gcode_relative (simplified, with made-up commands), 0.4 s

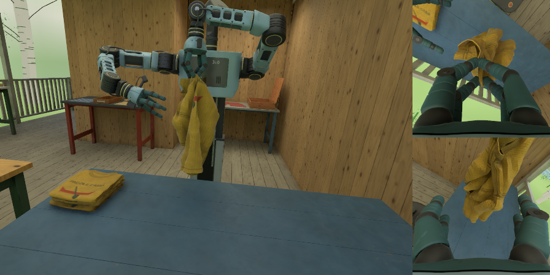R 415 -155 379, -5 92 -39, 86 24 46, 112, tips 19 -66 131, 19 66 131, -19 66 131, -19 -66 131. L 398 -29 516, 14 0 -99, -50 86 -7, 0, tips 18 1 130, 19 -9 132, -19 -7 132, -19 9 132. Base. Camera 1280 122 533, -95 -9 -29, -12 99 6

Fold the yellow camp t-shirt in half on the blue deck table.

T1 G91 G1 X9.4 Y11.1 Z0.4 A5.4 B-5.7 C-5.0 S111.7
